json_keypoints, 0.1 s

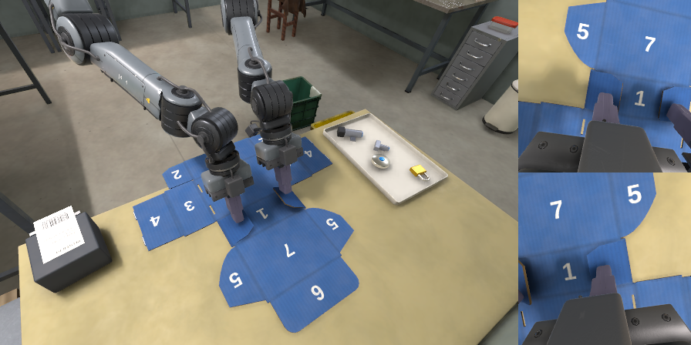R 684 -68 25, 39 0 -92, 0 -100 0, 0. L 683 63 46, 42 0 -91, 0 -100 0, 0. Base. Camera 974 -210 555, -54 36 -76, 52 86 4
{"right": {"points": [637.0, -67.9, 135.0, 684.0, -58.5, 24.5, 683.9, -78.5, 24.6]}, "left": {"points": [632.6, 62.5, 154.3, 683.2, 52.9, 45.5, 683.3, 72.9, 45.6]}, "base": [0.0, 0.0, 0.000]}

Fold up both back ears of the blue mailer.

{"right": {"points": [635.8, -67.6, 128.9, 682.8, -58.2, 18.5, 682.8, -78.2, 18.6]}, "left": {"points": [631.8, 56.4, 138.4, 682.3, 46.4, 29.5, 682.4, 66.9, 29.6]}}
